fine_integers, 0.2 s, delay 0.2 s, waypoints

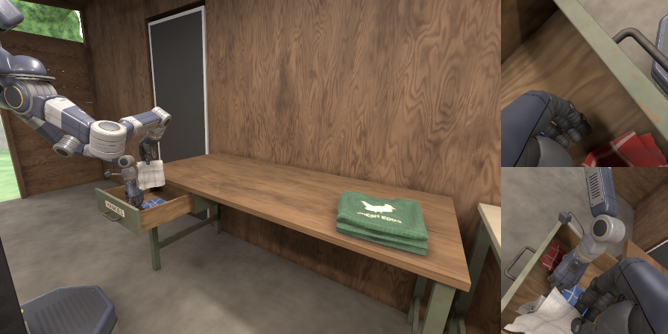R 435 -207 972, 0 1 -100, 0 100 1, 0, tips 16 41 123, 21 57 125, 4 56 125, -12 53 122, -27 54 109. L 434 30 694, 0 42 -91, -1 91 42, 41, tips 15 -19 124, 21 -75 125, 4 -75 126, -13 -76 121, -27 -78 109. Base. Camera -85 -1232 1243, 75 60 -26, 63 -78 2
43465,-20658,97225,18,31405,102,23,1569,4100,12298,2084,5657,12518,397,5590,12459,-1233,5265,12181,-2747,5427,10925,43442,2953,69355,127,-30653,-6803,4143,1471,-1888,12415,2112,-7522,12527,371,-7539,12553,-1264,-7576,12139,-2722,-7750,10910,0,0,0

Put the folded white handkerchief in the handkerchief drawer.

43461,-20668,97225,138,31380,104,0,1593,4833,12030,2052,5118,12337,406,5427,12393,-1228,5222,12164,-2738,5492,10927,43515,3657,72355,132,-30641,-6827,4140,1484,-1857,12416,2108,-7531,12524,375,-7549,12549,-1260,-7585,12136,-2729,-7768,10910,-11,32,1
